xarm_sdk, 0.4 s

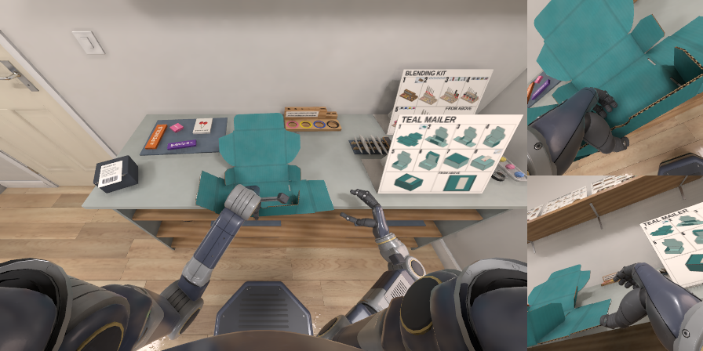R 409 -305 53, 62 74 -25, 71 -40 59, 73, tips 15 3 125, 21 91 126, 4 91 126, -13 91 122, -27 91 109. L 413 26 19, -8 -6 -99, -100 -5 8, 62, tips 15 -8 124, 21 -86 125, 4 -83 124, -12 -77 122, -27 -79 109. Base. Head 0 52. Camera 105 -1 608, 61 0 -79, 0 -100 0
right.set_servo_cartesian([408.6, -305.2, 53.3, 113.0, -50.5, 121.8])
right.set_gripper_position(644)
right.move_thumb(14.9, 3.3, 124.9)
right.move_index(21.1, 91.0, 126.0)
right.move_middle(3.5, 91.0, 125.7)
right.move_ring(-12.8, 91.1, 121.9)
right.move_little(-27.2, 91.0, 108.6)
left.set_servo_cartesian([413.3, 26.5, 19.5, 175.2, -3.4, -86.8])
left.set_gripper_position(546)
left.move_thumb(15.3, -7.9, 124.2)
left.move_index(21.0, -85.8, 124.8)
left.move_middle(4.3, -83.4, 123.7)
left.move_ring(-12.2, -77.2, 121.9)
left.move_little(-27.4, -79.5, 109.2)
base.move(0.0, 0.0, 0.0)
head.move(0.0, 52.0)

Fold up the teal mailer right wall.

right.set_servo_cartesian([442.9, -282.9, 16.1, 106.6, -49.7, 119.0])
right.set_gripper_position(778)
right.move_thumb(15.0, -4.7, 124.6)
right.move_index(21.0, 98.3, 125.6)
right.move_middle(3.6, 98.7, 125.4)
right.move_ring(-12.8, 99.1, 121.9)
right.move_little(-28.2, 99.0, 105.6)
left.set_servo_cartesian([407.5, 26.9, 8.7, 172.6, -3.2, -86.6])
left.set_gripper_position(514)
left.move_thumb(15.1, -9.3, 124.3)
left.move_index(20.8, -83.0, 125.1)
left.move_middle(4.1, -80.0, 125.0)
left.move_ring(-12.2, -76.9, 121.8)
left.move_little(-27.3, -79.6, 109.1)
base.move(0.0, 0.1, 0.0)
head.move(-0.1, 52.0)
